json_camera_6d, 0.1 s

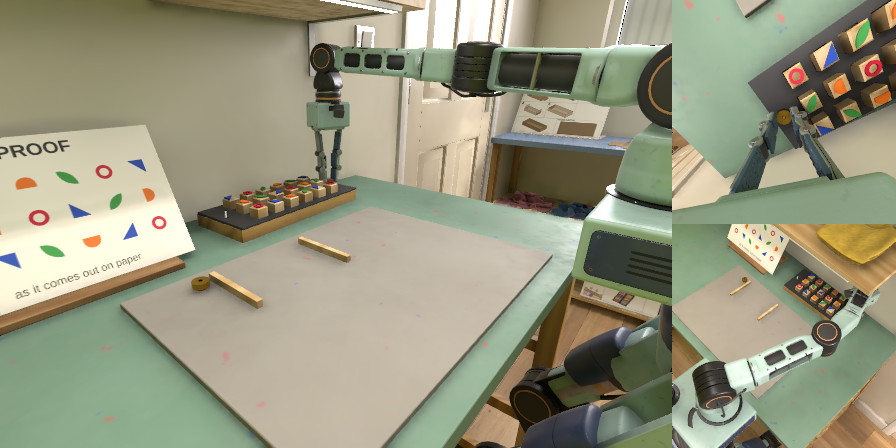R -19 -131 1024, 0 94 35, -83 20 -52, 24. Base. Camera 301, 0 -93 -36
{"arm": {"position": [-0.019, -0.131, 1.024], "rotation": [0.561, 0.292, -0.775, -0.828, 0.198, -0.525], "gripper": 0.024}, "base": [0.000, 0.000, 0.000]}

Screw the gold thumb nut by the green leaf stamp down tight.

{"arm": {"position": [-0.019, -0.131, 1.024], "rotation": [0.284, 0.340, -0.897, -0.959, 0.100, -0.265], "gripper": 0.013}, "base": [0.000, 0.000, 0.000]}
